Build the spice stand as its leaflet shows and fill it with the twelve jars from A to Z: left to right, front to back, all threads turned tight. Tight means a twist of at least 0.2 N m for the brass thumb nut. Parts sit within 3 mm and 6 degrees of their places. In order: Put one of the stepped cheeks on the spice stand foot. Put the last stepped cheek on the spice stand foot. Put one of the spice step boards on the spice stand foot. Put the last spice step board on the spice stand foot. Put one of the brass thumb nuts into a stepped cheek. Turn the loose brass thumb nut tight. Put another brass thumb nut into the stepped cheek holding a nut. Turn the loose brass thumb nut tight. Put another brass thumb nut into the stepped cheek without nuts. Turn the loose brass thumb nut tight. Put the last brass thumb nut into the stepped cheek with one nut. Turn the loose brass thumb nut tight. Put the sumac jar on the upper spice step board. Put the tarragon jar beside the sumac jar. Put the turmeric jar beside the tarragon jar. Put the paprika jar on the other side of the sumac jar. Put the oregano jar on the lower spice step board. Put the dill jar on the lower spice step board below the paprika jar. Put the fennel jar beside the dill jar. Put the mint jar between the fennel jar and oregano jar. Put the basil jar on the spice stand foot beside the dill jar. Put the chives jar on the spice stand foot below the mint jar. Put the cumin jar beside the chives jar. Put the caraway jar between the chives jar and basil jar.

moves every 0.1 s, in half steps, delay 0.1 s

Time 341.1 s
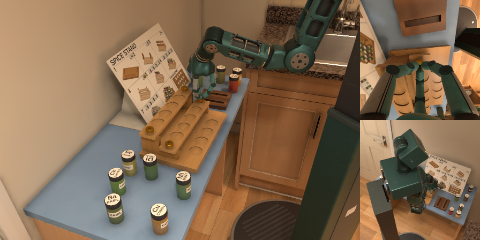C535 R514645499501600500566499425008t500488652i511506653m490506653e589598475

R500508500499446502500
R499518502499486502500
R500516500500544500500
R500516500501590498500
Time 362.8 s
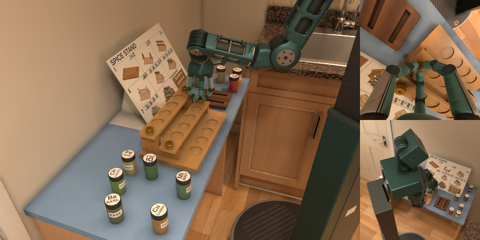C535 R513646499500600500502500400014t500487653i514508652m486508653e579596475

R504498502500382500500
R501498503500382500500
R499502502499390502500
R497510503501430503500
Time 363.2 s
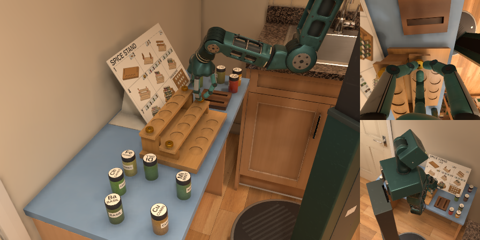C535 R514646499501600500575499433014t500487653i514508652m486508653e590598476

R499516502501480503500
R502514501500542500500
R504512500498590499500
R503512499499614497500
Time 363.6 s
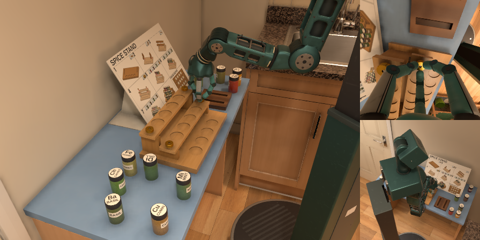C535 R513647499499600500569501428014t500487653i514508652m486508653e591598475

R503512499499620497500
R503510499501622498500t500499501m499501501
R503508499501614498500
R501500498501574498500
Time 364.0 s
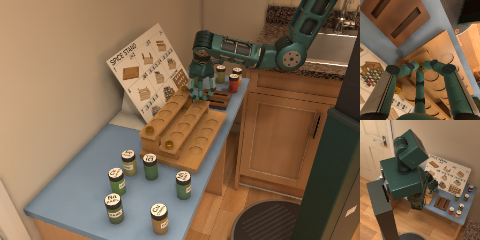C535 R514647499499600500485500401014t500487653i514508652m485509654e577595476

R501492498499524497500
R501492498499462497500
R502496501501414498500
R504498500500388500500
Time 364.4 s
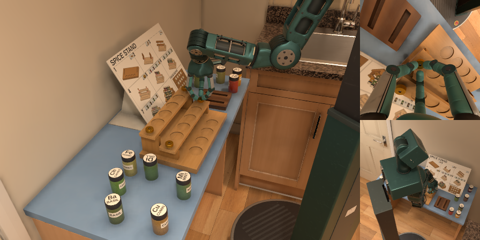C535 R513646499500600500493500400015t500486654i514508652m485509654e576595476

R504498502500384500500
R502500501500382500500
R499500502500390500500
R497500501501430503500
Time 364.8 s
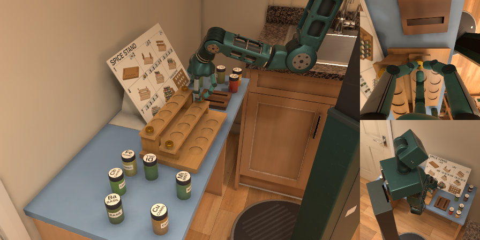C535 R514646499501600500574499433015t500486654i514508652m485509654e590598476

R499498502501472503500
R502500501
hold
Rt500502499i497499500m504497499
hold
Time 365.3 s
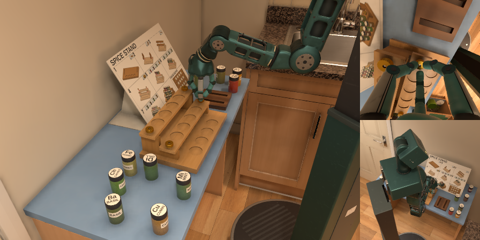C535 R514645499500600501582500443015t500486654i514508652m485509654e592598476

hold
Ri498499500m502499499
hold
hold
hold
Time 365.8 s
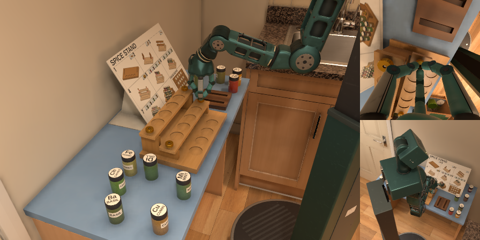C535 R514645499500600501582500443008t500488653i511506653m489506652e592598476

hold
Ri500500501
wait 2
R500510500
R500518500500508500500
R503516499498546499500
R503516499498588499500
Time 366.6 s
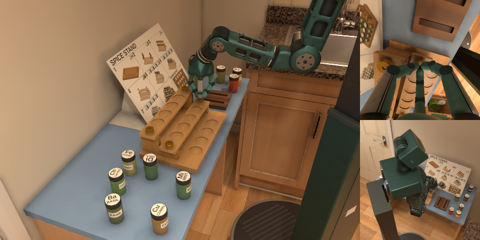C535 R514646499500600500575500433007t500488653i510506652m489506652e591598476

R500516500500612500500i502501501
R498516499501620498500
R498514499501620498500i501501501
R500512500501612498500
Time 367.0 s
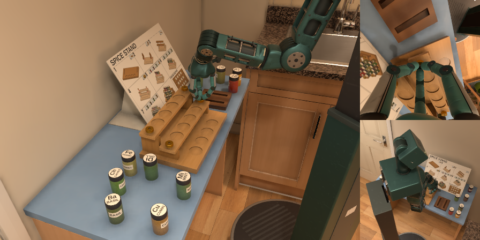C535 R514646499499600500504500400006t500488653i510506651m490506651e580596475

R499504502501574498500t500499500
R499496502501524498500
R500496500501460498500
R501496498498412499500
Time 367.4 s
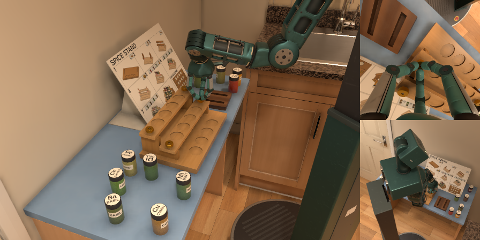C535 R513646499500600500476500403008t500487653i511506652m489506652e575594476

R503498499498388499500t500501500
R504498502500382500500
R502500501502382501500
R499502502501390503500
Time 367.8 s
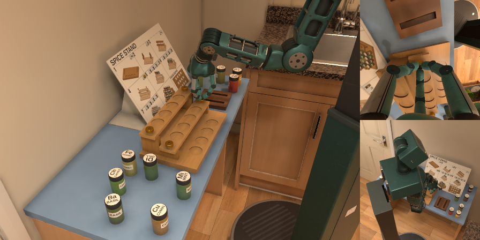C535 R514646499501600500560499420008t500488653i511506653m489506652e588598475

R499510502499430502500
R499516502499478502500
R501516498499540502500
R501516498500590500500
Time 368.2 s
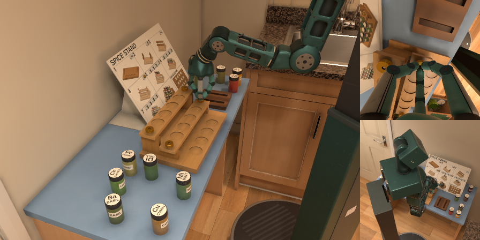C535 R514646499500600500576501434007t500488653i510506652m490506652e591598476

R500516500498616499500
R500516500499622497500i501501501
R498514499501622498500t500499499
R500512500501614498500
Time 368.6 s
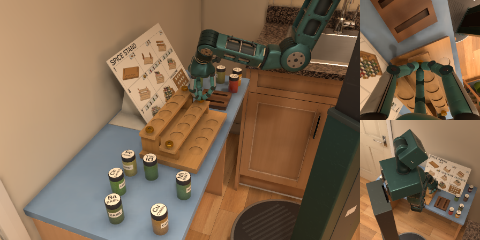C535 R514646499500600499515500401007t500488653i510506651m490506652e583597475

R499504502503574499500
R499496502501524498500
R499494502501462498500
R502496501501414498500t500501501
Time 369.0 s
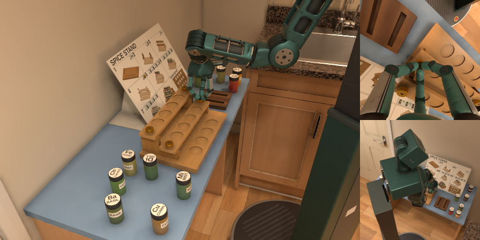C535 R513646499500600500484500401008t500487652i511506652m489506652e576595476

R504498500500388500500
R504498500500382500500
R502500501499382502500
R499502502501390503500
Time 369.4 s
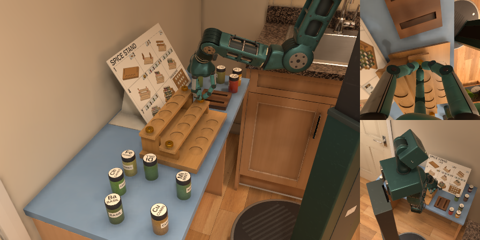C535 R514646499501600500561499421008t500488653i511506653m489506652e588598475

R497510501501430503500
R499516502499480502500
R502516501500542500500
R502516501498590499500
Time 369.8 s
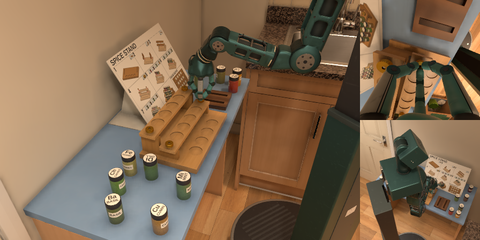C535 R514646499500600500575501434007t500488653i510506652m490506652e591598476

R500516500499614497500
R498516499501620498500i502501501
R498514499501622498500i501501501
R500512500501614498500t500499499
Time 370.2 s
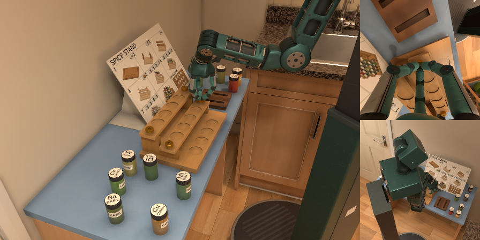C535 R514646499499600500505500400007t500488653i510506651m490506651e580596475

R499504502501576498500
R499496502501526498500
R499494502501462498500t500500501
R502496501501414498500
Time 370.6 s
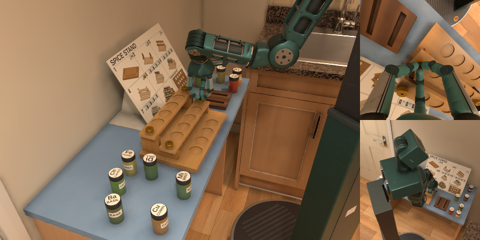C535 R513646499500600500476500403008t500487652i511506652m490506652e575594476

R504498500500388500500
R504498500500384500500
R502500501499382502500
R499502502501390503500
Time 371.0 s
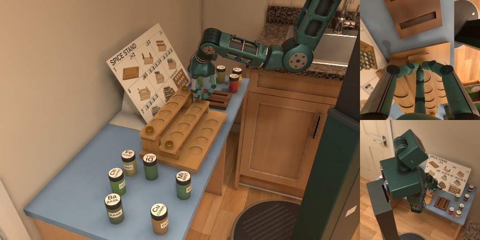C535 R514646499501600500560499420009t500488653i511507652m489506652e588598475

R499510502501430503500
R499516502501480503500
R502516501500540500500
R500516500498588499500
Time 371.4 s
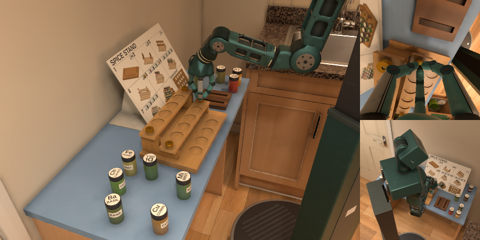C535 R514646499499600501575501434008t500488653i511506652m490506652e591598475

R500516500498614499500
R500516500501622498500
R500514500501622498500t500500499
R500512500501614498500t500501499
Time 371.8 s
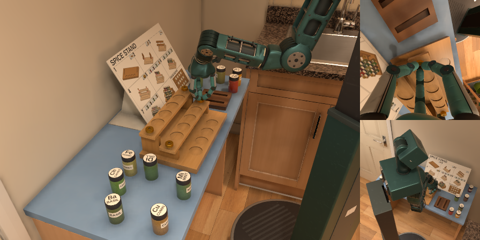C535 R514646499499600500505500400008t500488653i511506651m490506652e580596475

R499504502501576498500
R499496502501526498500
R499496502501462498500
R500496500501414498500t500500501
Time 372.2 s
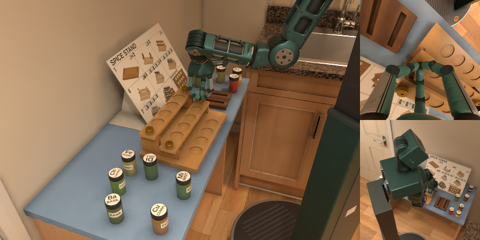C535 R513646499500600500477500403008t500488652i511507652m489506652e575594476

R503498499500388500500
R504498500500382500500
R504500502500382500500
R499502502501390503500
